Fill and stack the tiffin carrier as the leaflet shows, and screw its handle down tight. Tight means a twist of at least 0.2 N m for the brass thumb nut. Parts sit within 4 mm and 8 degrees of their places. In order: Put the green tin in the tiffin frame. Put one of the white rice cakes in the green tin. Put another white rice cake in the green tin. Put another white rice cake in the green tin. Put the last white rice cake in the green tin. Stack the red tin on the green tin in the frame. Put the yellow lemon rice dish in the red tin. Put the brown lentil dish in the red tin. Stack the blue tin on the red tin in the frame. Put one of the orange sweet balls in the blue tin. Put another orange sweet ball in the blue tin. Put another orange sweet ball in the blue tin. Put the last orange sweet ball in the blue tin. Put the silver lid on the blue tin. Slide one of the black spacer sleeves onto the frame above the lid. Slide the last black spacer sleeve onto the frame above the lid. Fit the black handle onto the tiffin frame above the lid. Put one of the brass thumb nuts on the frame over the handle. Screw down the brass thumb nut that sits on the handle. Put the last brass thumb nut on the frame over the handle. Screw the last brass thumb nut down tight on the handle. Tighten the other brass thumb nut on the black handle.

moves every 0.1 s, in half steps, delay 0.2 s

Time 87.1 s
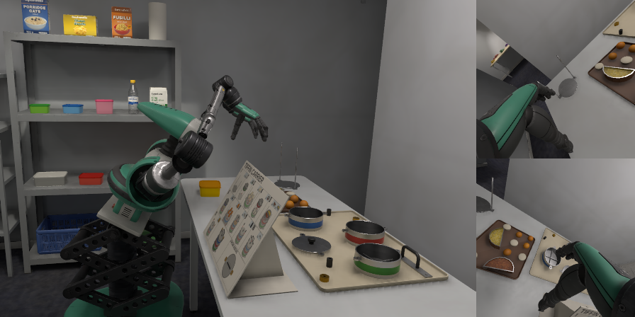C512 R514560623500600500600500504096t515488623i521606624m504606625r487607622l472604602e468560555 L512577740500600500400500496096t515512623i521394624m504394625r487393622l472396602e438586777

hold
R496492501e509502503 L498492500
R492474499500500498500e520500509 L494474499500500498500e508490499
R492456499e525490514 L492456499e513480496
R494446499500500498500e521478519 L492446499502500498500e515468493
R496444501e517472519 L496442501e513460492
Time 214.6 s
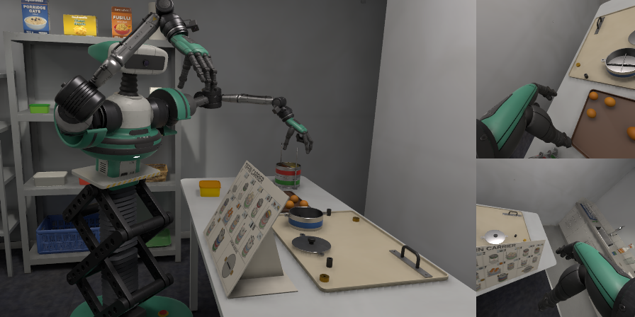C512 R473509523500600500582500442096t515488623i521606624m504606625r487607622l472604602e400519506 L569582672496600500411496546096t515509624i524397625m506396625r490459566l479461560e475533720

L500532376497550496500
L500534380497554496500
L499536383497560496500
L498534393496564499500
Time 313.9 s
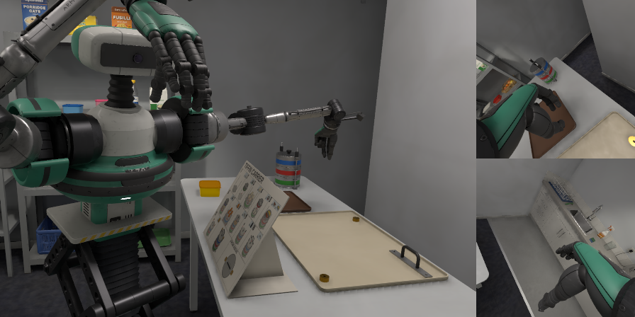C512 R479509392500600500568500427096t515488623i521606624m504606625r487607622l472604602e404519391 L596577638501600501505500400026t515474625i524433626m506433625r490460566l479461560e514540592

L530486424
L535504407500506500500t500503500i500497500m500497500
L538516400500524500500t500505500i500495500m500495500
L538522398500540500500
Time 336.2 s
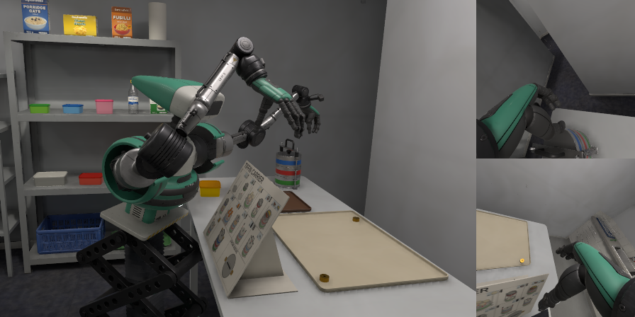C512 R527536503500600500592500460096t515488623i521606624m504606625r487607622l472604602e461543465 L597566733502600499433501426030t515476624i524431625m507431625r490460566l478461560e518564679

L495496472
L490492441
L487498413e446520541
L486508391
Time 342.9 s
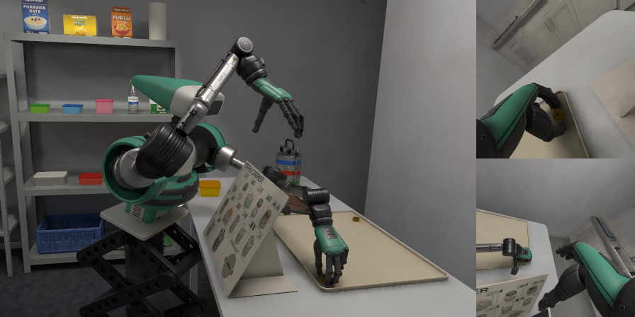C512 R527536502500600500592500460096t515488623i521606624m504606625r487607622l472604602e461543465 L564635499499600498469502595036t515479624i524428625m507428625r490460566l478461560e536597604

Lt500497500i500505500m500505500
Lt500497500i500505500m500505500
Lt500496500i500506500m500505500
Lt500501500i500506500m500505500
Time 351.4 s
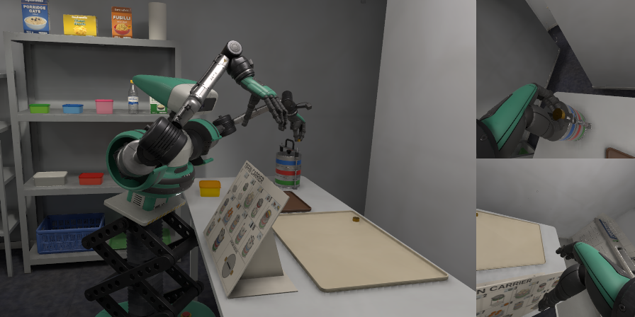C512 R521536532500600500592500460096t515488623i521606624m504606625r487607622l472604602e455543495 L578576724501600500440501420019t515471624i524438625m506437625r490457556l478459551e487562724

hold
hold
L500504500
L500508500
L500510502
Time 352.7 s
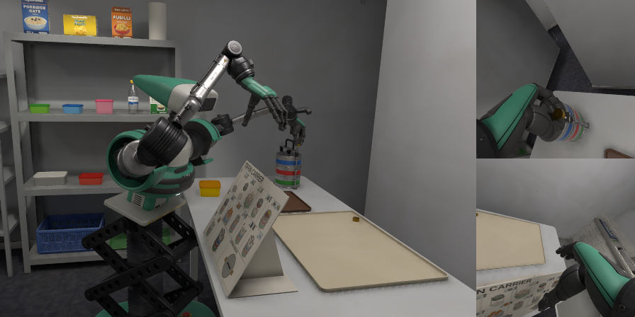C512 R521536532500600500592500460096t515488623i521606624m504606625r487607622l472604602e455543495 L578581724501600500440501420019t516472624i524438625m506438624r490457556l478459551e484562724

L498510500
L498510500
L500510500
L500510500
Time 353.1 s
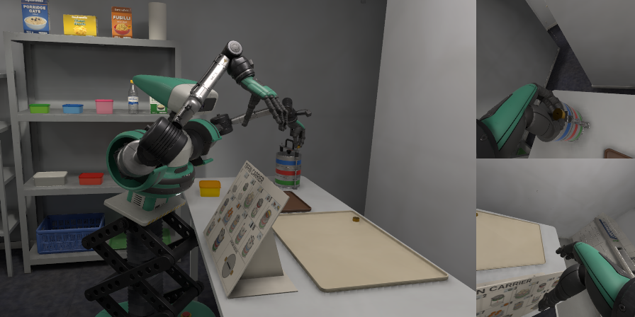C512 R521536532500600500592500460096t515488623i521606624m504606625r487607622l472604602e455543495 L578584724501600500440501420019t516472624i524438625m506438625r490457556l478459551e483561725

L500510498
L500510498
L500510500
hold
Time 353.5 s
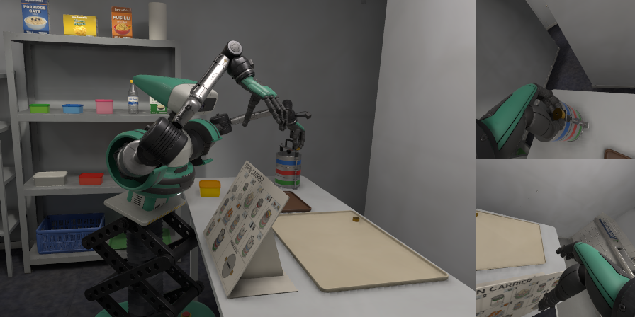C512 R521536532500600500592500460096t515488623i521606624m504606625r487607622l472604602e455543495 L578586724501600500440501420019t515471624i524438625m506438625r490457556l478459551e483561725

L500502498
Lt500482494
L500500500
hold
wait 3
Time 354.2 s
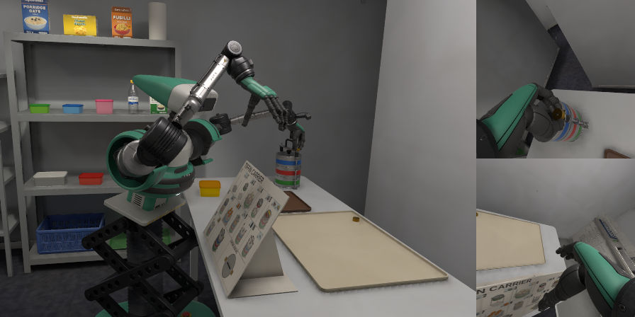C512 R521536532500600500592500460096t515488623i521606624m504606625r487607622l472604602e455543495 L578587724501600500440501420019t515471624i524438625m506438625r490457556l478459551e482561725

hold
L498500498500542500500
L496500499498584500500t500484495i499508497
L494500501498604500500t501486496m500508497
L496500501498610500500t500488497i499508498m500508497
L496500501500612500500t500489497e490522504
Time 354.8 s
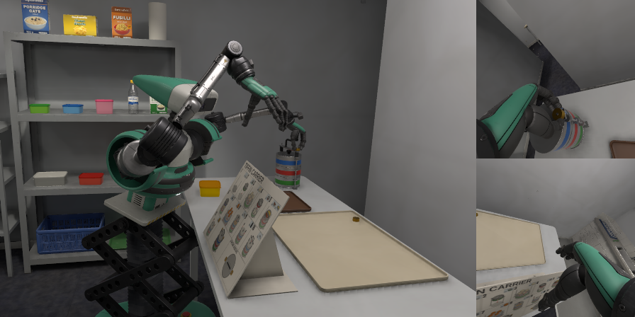C512 R521536532500600500592500460096t515488623i521606624m504606625r487607622l472604602e455543495 L578587724500600499414500449019t514471624i524437625m506437625r490457556l478459551e476559726

L498500502500612498500t500490497i499507498m500507497
L498500502498614498500t500496499i499503499m500503499
L498498502498614500500t500499500i500499500m500499500
L498498502500550500500t500501500i500499500m500499500
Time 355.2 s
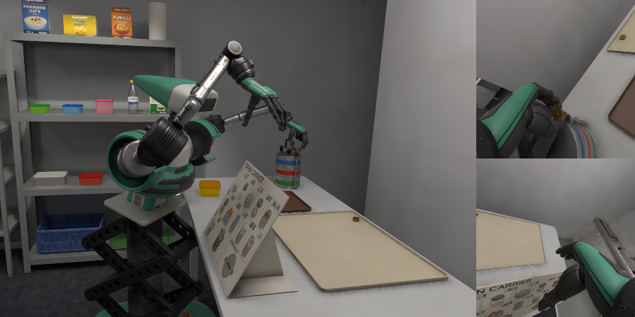C512 R521536532500600500592500460096t515488623i521606624m504606625r487607622l472604602e455543495 L578586724500600500404500527019t515471624i524437625m506437625r490457556l478459551e474563727

L498500500500456500500t500502500i500499500m500499500
L496498501500400500500t499502500i500498500m500498500e431486514
L496498499500388498500m500498500
L500500498500388498500t500500499
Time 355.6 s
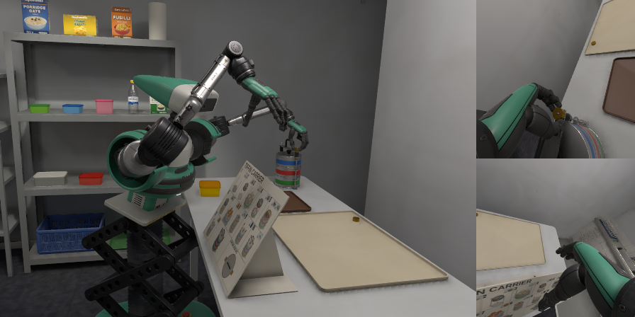C512 R521536532500600500592500460096t515488623i521606624m504606625r487607622l472604602e455543495 L578587724500600500407500537024t515473624i525434626m506434625r490457556l478459551e479564726

L502500498500388500500i499500499
L502500498500386500500t500496501i499502500r500503511l501502509
L502500498502382500500t500498501i499501500e563504489
L500500500502424500500t500498501r500501508
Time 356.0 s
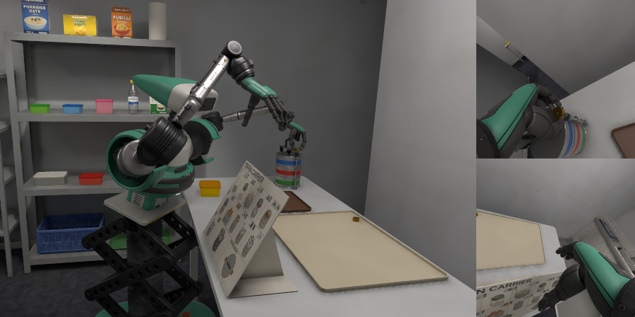C512 R521536532500600500592500460096t515488623i521606624m504606625r487607622l472604602e455543495 L578587724500600499410500457026t515473623i524433625m506433625r490457556l478459551e472559727

L502500500502516500500t500496500
L498500502500588502500t500498500
L494498503500614500500t500496499i500503499m500502499r500500499l500500499
L497498505498616498500t500491497i500506498m500505498r500500497l500500497e475518506
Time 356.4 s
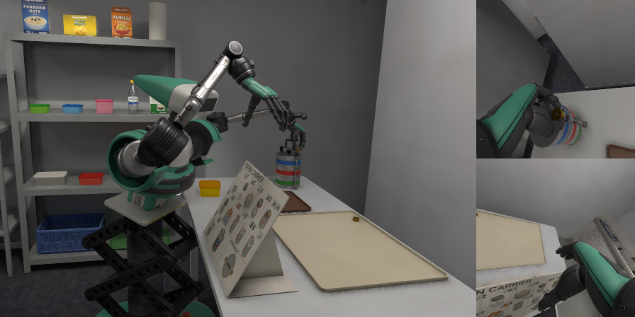C512 R521536532500600500592500460096t515488623i521606624m504606625r487607622l472604602e455543495 L578587724500600500422500437023t515471625i523434626m506433625r490460566l479461560e478559726

L500500502498614498500t501488496i499508498m500506498l501500497
L502498500498612498500t500493498i499506499m500504499l501500499
L502496500498614498500t500499500i500501500m500500501r500500501l500500501
L502496500498596498500t500501500i500499500m500498500r500500502
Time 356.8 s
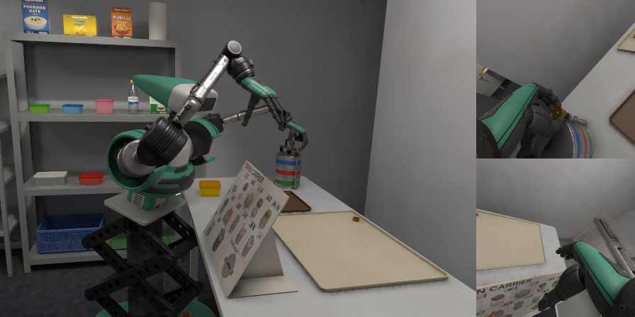C512 R521535533500600500592500460096t515488623i521606624m504606625r487607622l472604602e455543495 L578587724500600500401500515020t516469624i524434625m506435625r490460563l479461557e472562727

L500498498500514498500t500502500i500498500m500497500l500500502
L498498498502428500500t500502500i500497500m500497500l500500501e445490511
L496496499502392500500i500498500m500499500
L498498498500390498500t500502500m500501500
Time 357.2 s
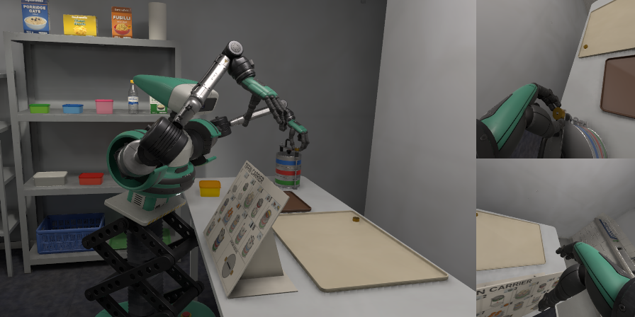C512 R521536533500600500592500460096t515488623i521606624m504606625r487607622l472604602e455543495 L578587725500600499408500539025t516472624i524432626m506432625r490460565l479461559e477564726

L502500498500392498500i500501500r500500501
L502500498500390500500t499500500i500502500m501500500e512482496
L502500498502388500500t499496500i500506500m501504500
L502500500502386500500i500506500
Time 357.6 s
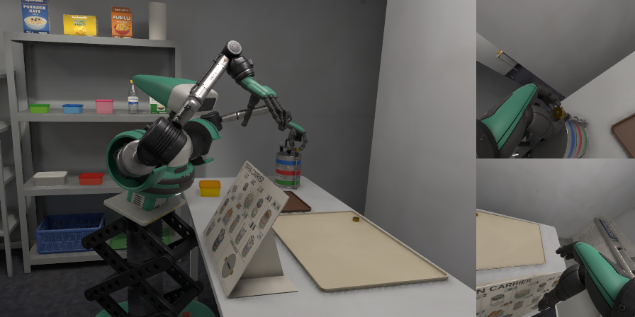C512 R521535532500600500592500460096t515488623i521606624m504606625r487607622l472604602e455543495 L577587724500600499405500470027t516473624i524431626m506432625r490460566l478461559e471559727

L502500500502450500500t500496500i500501500m500505500
L500502500500544502500t501499499i499503499m500501499
L496500501500600502500t502493498i499504499m500502499r500500498l501500499
L496498503500610500500t501489497i499506498m500504498r500500497l501500497e457512507
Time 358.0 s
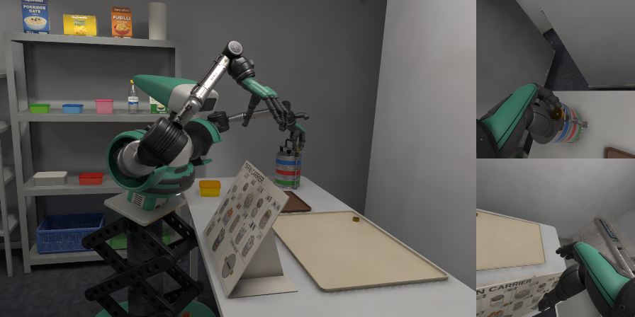C512 R521536532500600500592500460096t515488623i521606624m504606625r487607622l472604602e455543495 L578587724501600499431500428022t514472625i524435626m507435626r490460566l478461559e479559725

L498500502498610498500t500488497i499508498m499506498r500500497
L500500500498610498500t499490497r500500497l501500497
L500498500500612498500t500494499i499505499m500503499r500500499l500500499
L500496502500616498500t500499500i500501500m501500500r500500501l500500501
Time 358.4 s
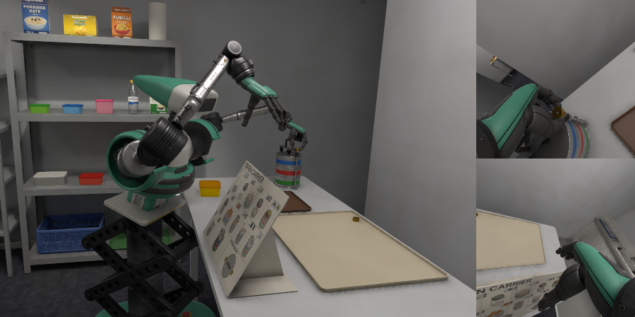C512 R521536532500600500592500460096t515488623i521606624m504606625r487607622l472604602e455543495 L578587724500600499400500499019t516469624i524435626m506435625r490460563l479461556e471560727

L500496500498584498500t501501500i500499500m501499500r500500502
L500498498500494500500t500501500i500498500m500498500
L498498498500418502500t500501500i500498500m500498500
L496496499500390500500i500498500e435478509
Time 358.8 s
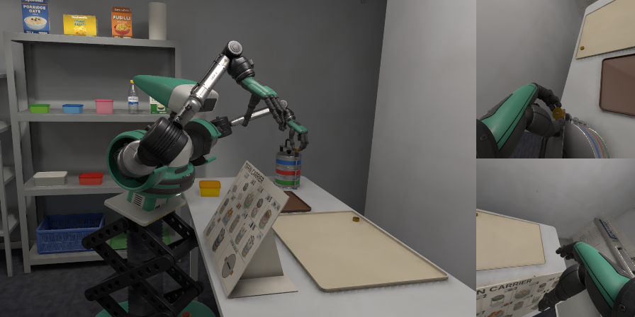C512 R521536533500600500592500460096t515488623i521606624m504606625r487607622l472604602e455543495 L578587724501600499419501559023t516472624i524434626m507434625r490460564l479461557e482565725

L498498498500390498500
L502500498502390498500
L502500498502390500500t499498500i500504499m500502500r500500502l500500503
L502500498502386500500t499496500i500502499m500505500e547494492
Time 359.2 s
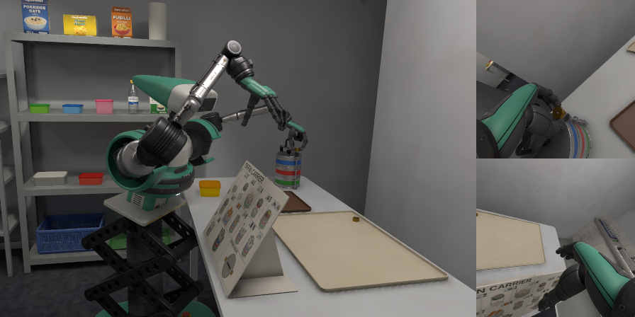C512 R520535532500600500592500460096t515488623i521606624m504606625r487607622l472604602e455543495 L577587724500600499401500485025t516472624i524432626m506432625r490460564l479461557e471560727

L502500500502394500500t499496500i500501500m500505500l500500502
L500502502500468500500t500500499m500501500
L500502500500558502500t502495498i499503499m500502498l500500499
L496500501500604500500t502489497i499505499m500504498r500500497l500500497
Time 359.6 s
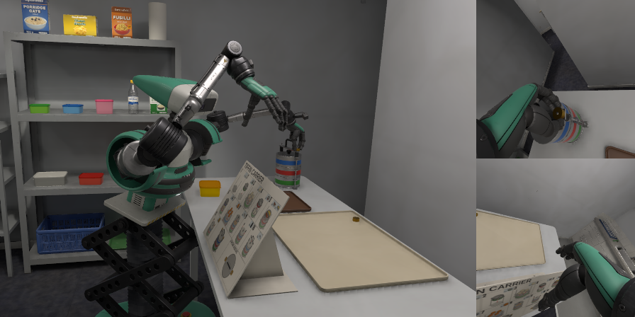C512 R521536532500600500592500460096t515488623i521606624m504606625r487607622l472604602e455543495 L578587724501600499437500423022t514471625i524433625m507434626r490460566l479461560e479558725

L496498503500612498500t501487497i499506499m500505498l501500497e461514509
L500498502500612498500t500489497r500500497
L502498502500610498500t499490497i499507498m499506498r500500497l501499498
L500498502500610498500l501500498
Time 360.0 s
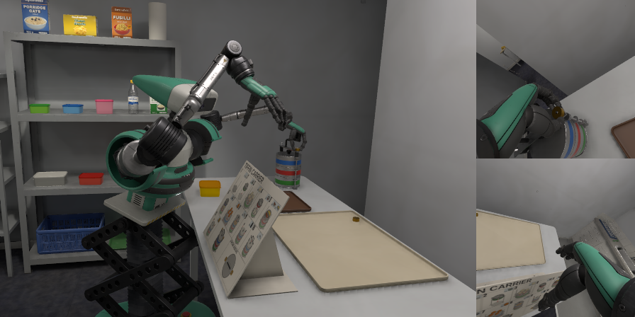C512 R520535533500600500592500460096t515488623i521606624m504606625r487607622l472604602e455543495 L577587724500600499401500483020t517469624i524434626m507434625r490460563l479461557e471558726

L500498500500608498500m500506498r500500497l500500498
L502498500498582498500r500500497l500500498
L502498498498540500500
L500498498500512500500t499489497m500505498r500499498l500499498
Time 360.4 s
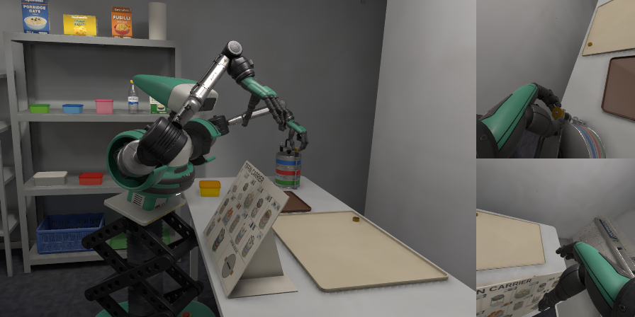C512 R521536532500600500592500460096t515488623i521606624m504606625r487607622l472604602e455543495 L578587724501600499418501557019t516469624i524435625m506435625r490460560l479460554e479563726

hold
hold
L500494498500496500500t500494498i500503499m500503499
L500492498500484500500t501500500i500499500m500501500r500501501l500500501
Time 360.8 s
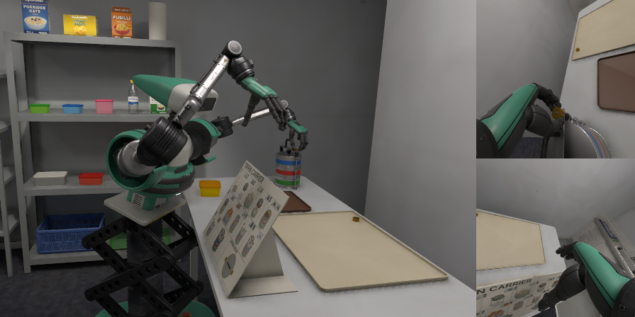C512 R521535532500600500592500460096t515488623i521606624m504606625r487607622l472604602e455543495 L578587724501600499424501565020t516469624i524435625m506435625r490460558l479459552e484564725

L500494498500448500500t500501500m500499500
L498496498500410500500t500501500i500498500m500498500e437484513
L497498496500394500500i500498500
L498498498500390500500
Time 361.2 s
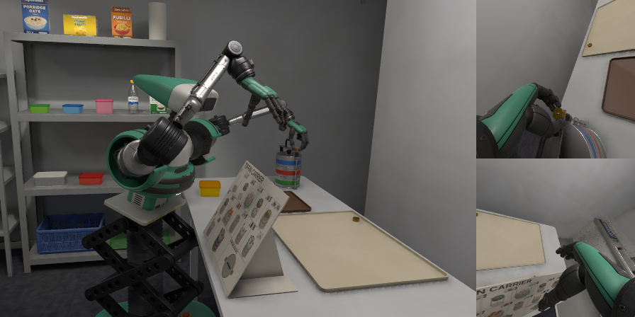C512 R521536533500600500592500460096t515488623i521606624m504606625r487607622l472604602e455543495 L578587724500600499409501543023t515472624i524434625m506434625r490460559l478459553e480563726

L500500498502390500500i499500500
L502500498502388500500t499499500i500502500r500499507l501502507e517482495
L502500500502386500500t499496500i500504500
L502500500502396500500i500499500l500501505
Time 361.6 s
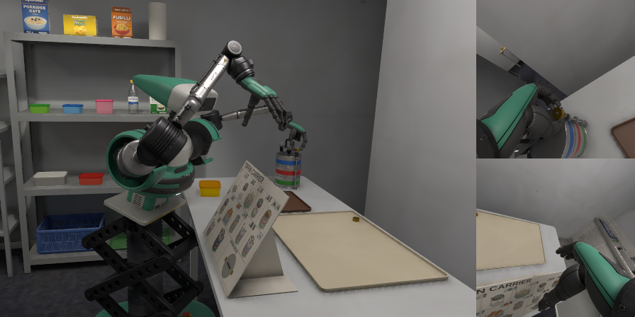C512 R521536532500600500592500460096t515488623i521606624m504606625r487607622l472604602e455543495 L578587724500600499407500464025t516472624i523432625m506432625r490461559l478460553e471557726

L500502500502472500500t500501500i499500500
L498502502500560500500t502496499i499502499m500503499l500500499
L494500503498604502500t501491497i500505499m500505498r500500497l501500497
L494498503500612500500t501488497i500506499m500506498e461514507
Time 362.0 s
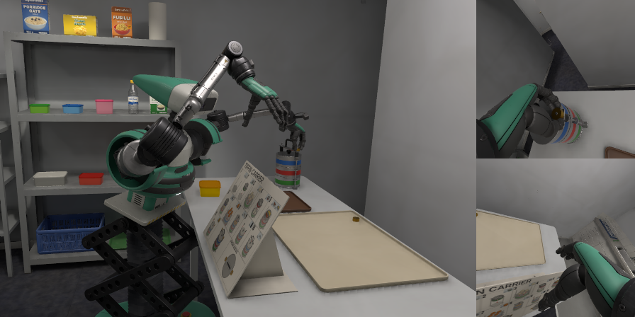C512 R521536532500600500592500460096t515488623i521606624m504606625r487607622l472604602e455543495 L578587723501600500429500430024t515471624i523433625m506432625r491460566l479461560e479557725

L498498502500612500500t499490497r500500497l501500497
L501498504500610500500i499506499m500507498r499500497l501500497
L501498504498612498500t499495499i499503499m500503499r500500499l500500499
L501496504498618498500t500499500i500499500m500499500r500500502l500500502
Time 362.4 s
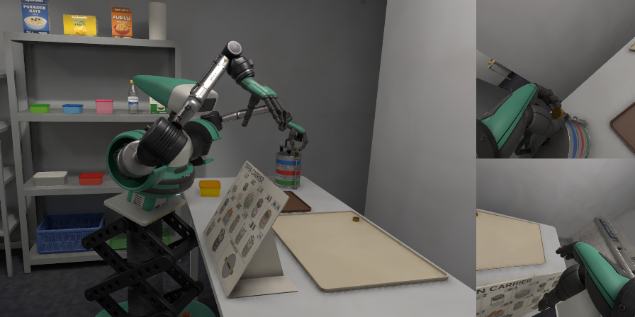C512 R521536532500600500592500460096t515488623i521606624m504606625r487607622l472604602e455543495 L578587724500600500400500503020t517469624i524435625m506433625r491460562l479461556e471559727

L502496502498570498500t500500499i500498500m500498500r500500502l500500502
L502498500500476498500t499501500i500498500m500498500
L498498498500408500500m500499500e433478511
L495496497500390500500
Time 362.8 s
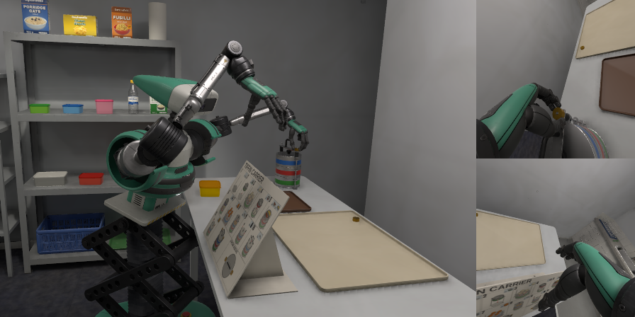C512 R521536533500600500592500460096t515488623i521606624m504606625r487607622l472604602e455543495 L578587724500600499413500549025t518472624i524433625m506432625r490460563l479461557e479563726

L499498496500392500500i500501500m500501500
L502500498500392500500e493476497
L502502498500390498500t498498500i500499500m500500501r500500503l500500503
L502500498500386498500t498497500i500499500m500499500
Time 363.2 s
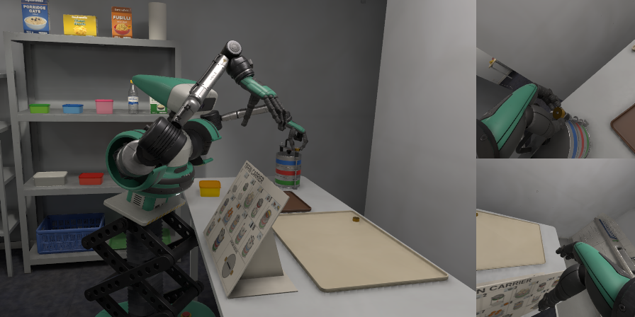C512 R520535532500600500592500460096t515488623i521606624m504606625r487607622l472604602e455543495 L577587724500600500402500481024t517471624i524432625m506432625r490460563l479461557e471558726

L500502500500404500500t499499500i500501500m500501500
L500502500500486502500t501494498i500505499m500504498r500500499l500499499
L500502500500570502500t502490497i499507499m500506498r500500497l501500497
L496500503498608500500t501489497l501500497e447506509
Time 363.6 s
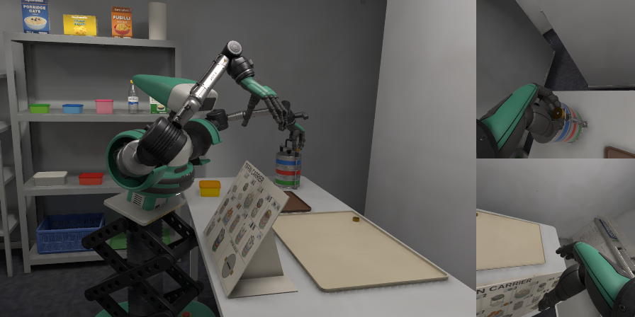C512 R521536532500600500592500460096t515488623i521606624m504606625r487607622l472604602e455543495 L578587723501600499436500423023t514470624i524433625m506432625r490460566l479461560e478556725

L496498503498612500500t500489497m500505499r500500497l501500497
L500498502498610500500i499506498r500500497
L500500502498610498500t499491497i499506498l500500498
L500498502498614498500t500496499i500502500m500502500r499500500l501500500
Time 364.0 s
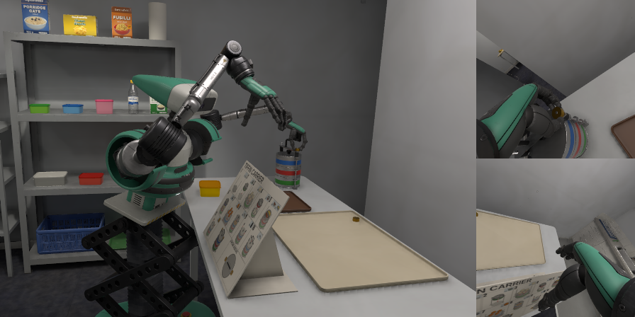C512 R520535533500600500592500460096t515488623i521606624m504606625r487607622l472604602e455543495 L577587724500600500401500487020t516468624i524434625m506433625r490460562l479461556e471557726

L500496502498616498500t500499500i500499501m500499500r500500502l500500501
L502496500498550498500t500501500i500498500m500498500
L502498498498456500500t500501500i500498500m500498500l500500501
L498498498500402500500m500499500e431476510
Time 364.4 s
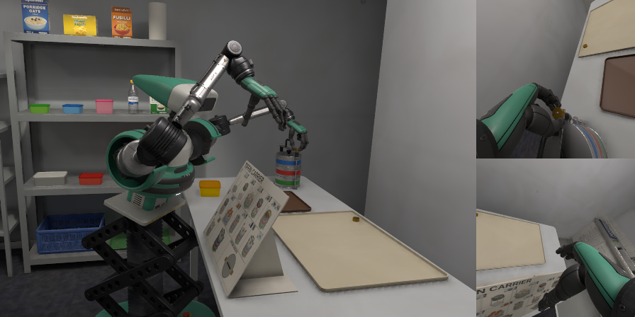C512 R521535533500600500592500460096t515488623i521606624m504606625r487607622l472604602e455543495 L578587724500600499420501560022t517470624i524433626m506433625r490460562l479461556e481563726

L495496497500392498500m500501500
L499498496500390500500e469470499
L502500498500390500500
L502500498500390500500t499497500i500506500m501500500r499500503l500500503
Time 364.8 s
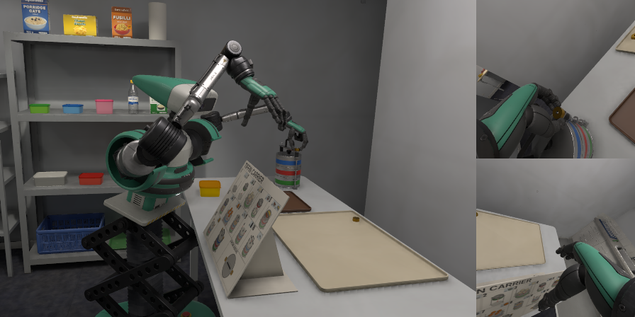C512 R520535532500600500592500460096t515488623i521606624m504606625r487607622l472604602e455543495 L577587724500600499401500487024t516471624i524431626m506432625r491460563l479461557e471557726

L502502498500386500500
L502502500500416500500t499497500i500502499
L500502502500506500500t501497499i499503499m499503499e498504500
L498502502500582502500t502492497i499504498m499505498r500499498l500500498e451500508
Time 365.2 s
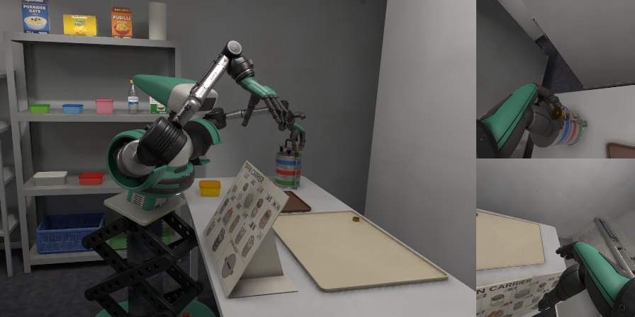C512 R521536532500600500592500460096t515488623i521606624m504606625r487607622l472604602e455543495 L578587723501600499432500427022t515470624i524434626m507432625r490460565l479461559e476555725

L495500505500610500500t502487496i499506498m499506498r500500497l501500497
L497498505500612500500
L499498504500610498500t499489497r500500497l501499497
L500498502498610498500t498490497i499507499r500500497
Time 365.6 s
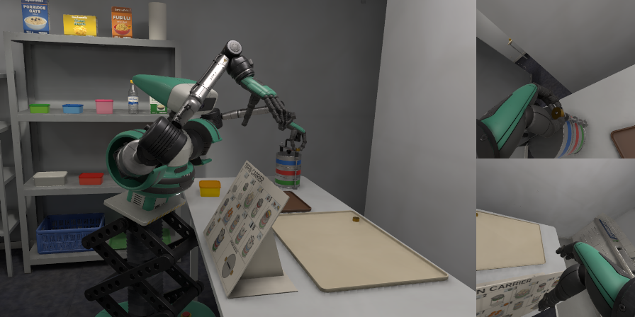C512 R520535533500600500592500460096t515488623i521606624m504606625r487607622l472604602e455543495 L577587724500600500402500481019t518468624i524435625m506433625r490460563l479461557e471556726

L500498502498608498500l500500498
L502498502498602498500t497490497r500499497l500500498
L502498500498568498500
Lr500499497l500499498
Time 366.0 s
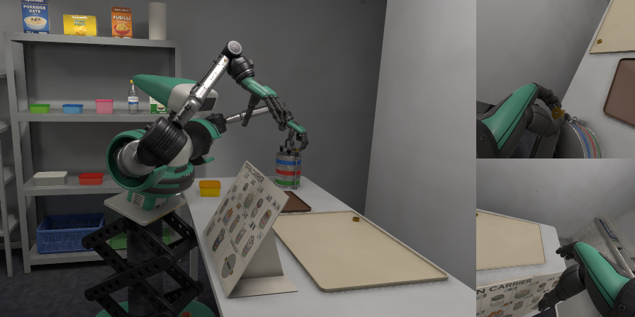C512 R521535533500600500592500460096t515488623i521606624m504606625r487607622l472604602e455543495 L578587724500600499416500555019t517469624i524435626m506434625r490460560l479460554e480563726

hold
L500498500500502500500
Lt498490497i499504498m501503499r500499499l500499499
L502498500t498494498i499503499m501502499
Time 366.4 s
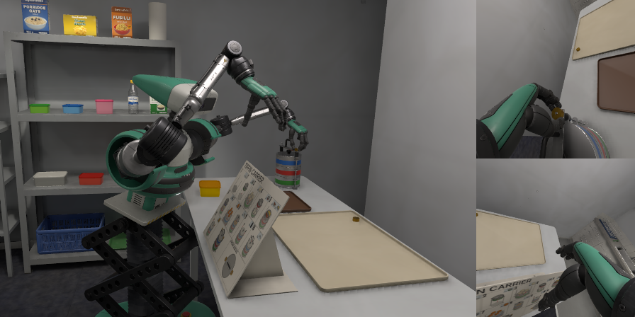C512 R521535532500600500592500460096t515488623i521606624m504606625r487607622l472604602e455543495 L577587724500600499423501564019t516469624i524436626m506434625r490459557l478459552e483563725

L502496500500498498500t499498500i500501500m500501500
L502494500500488498500t501500500i500500501m499500500r500501501l500501501
L500496500500452500500t500501500i500499500m499499500e461494509
L500498500500412502500i500498500m500498500
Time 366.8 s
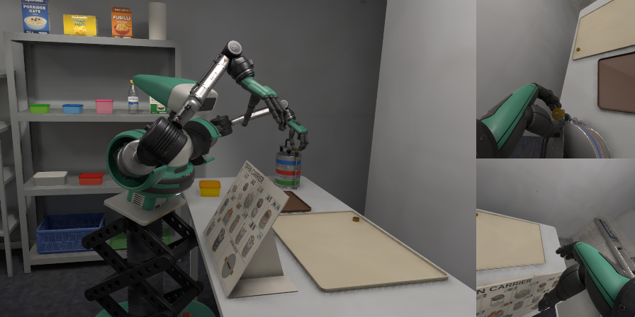C512 R521536532500600500592500460096t515488623i521606624m504606625r487607622l472604602e455543495 L578587724501600499422501563022t516471624i524435626m506434625r490458557l478458551e483563725

L498498498500394500500t500500499m500498500
L497498496500392498500i500499500m500501500
L499498496500392498500m500501500e483468497
L502500498500392500500t499501501i500502500m501500501r500500504l501501504
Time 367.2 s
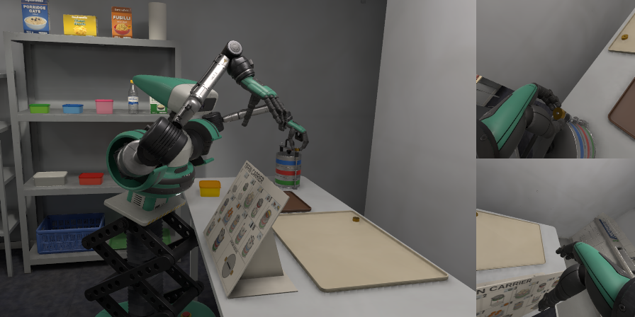C512 R521535532500600500592500460096t515488623i521606624m504606625r487607622l472604602e455543495 L578587724500600499400500505025t516472624i524433626m506432625r490459558l478460552e473559726

L502500500500392500500t499498501r500501508l501501507
L502502500500392500500m500499500l501501506
L500502500502454500500t499495500r500500504
L498504500500544502500t500497500
